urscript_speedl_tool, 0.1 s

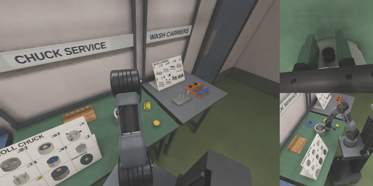R -76 706 469, 0 100 0, -87 0 -48, 30. Base. Head -59 41. Camera 765, 0 65 76, 100 0 0

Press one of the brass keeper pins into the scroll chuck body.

speedl(in_tool([0.006, 0.000, 0.002, 0.00, 0.00, 0.00]), a=5)
rq_move(172)
set_base([0.000, 0.000, 0.00])
set_head([0.00, 0.00])
